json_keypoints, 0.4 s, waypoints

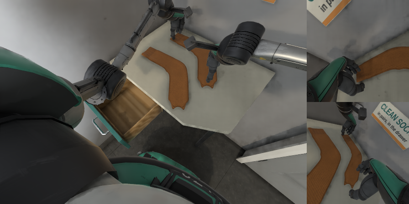R 499 48 875, 0 0 -100, 97 25 0, 62, tips 15 8 124, 21 84 126, 4 86 125, -12 86 122, -28 91 108. L 691 267 840, 6 -1 -100, -99 8 -6, 37, tips 15 -21 124, 21 -73 126, 4 -73 125, -12 -73 121, -27 -75 109. Base. Camera 121 37 1262, 39 29 -88, 50 -87 -7
{"right": {"points": [499.6, 48.2, 995.2, 459.5, 38.2, 875.3, 539.3, 58.4, 875.2], "thumb": [15.1, 7.6, 124.4], "index": [20.9, 84.1, 125.5], "middle": [4.0, 85.8, 125.3], "ring": [-12.4, 86.2, 121.7], "little": [-27.5, 90.8, 108.4]}, "left": {"points": [684.2, 268.3, 959.7, 663.2, 269.7, 838.2, 719.6, 265.1, 841.7], "thumb": [14.9, -20.9, 124.4], "index": [21.2, -72.5, 125.6], "middle": [4.2, -72.7, 125.3], "ring": [-12.2, -73.2, 121.3], "little": [-27.5, -75.1, 109.5]}, "base": [0.0, 0.0, 0.000]}

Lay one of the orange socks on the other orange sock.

{"right": {"points": [511.6, 54.8, 951.8, 487.3, 46.2, 831.8, 535.4, 65.8, 831.9], "thumb": [15.1, 25.0, 124.5], "index": [20.9, 70.5, 125.4], "middle": [4.0, 73.1, 125.4], "ring": [-12.4, 73.4, 121.8], "little": [-27.4, 71.4, 108.7]}, "left": {"points": [716.6, 283.8, 945.5, 690.0, 285.5, 825.4, 744.8, 281.3, 825.7], "thumb": [14.9, -22.0, 124.4], "index": [21.2, -72.4, 125.6], "middle": [4.2, -72.5, 125.4], "ring": [-12.2, -72.2, 121.3], "little": [-27.5, -74.1, 109.5]}, "base": [0.1, -0.1, 0.000]}
